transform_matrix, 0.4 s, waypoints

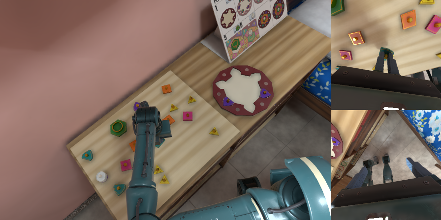R 371 -189 1053, 0 0 -100, 0 -100 0, 110. L 302 534 899, 1 0 -100, 4 -100 0, 11. Base. Camera 37 441 1668, 45 7 -89, -8 -99 -11
right matrix: 1.000 0.000 0.001 0.371 0.000 -1.000 0.001 -0.189 0.001 -0.001 -1.000 1.053; gripper: 0.110
left matrix: 0.999 0.036 0.011 0.302 0.036 -0.999 -0.004 0.534 0.011 0.005 -1.000 0.899; gripper: 0.011
base: 0.000 0.000 0.000

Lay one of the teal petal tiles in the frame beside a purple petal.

right matrix: 1.000 0.000 0.000 0.371 0.000 -1.000 0.001 -0.189 0.000 -0.001 -1.000 1.053
left matrix: 0.984 0.176 0.004 0.409 0.176 -0.984 -0.005 0.410 0.003 0.005 -1.000 0.914; gripper: 0.008
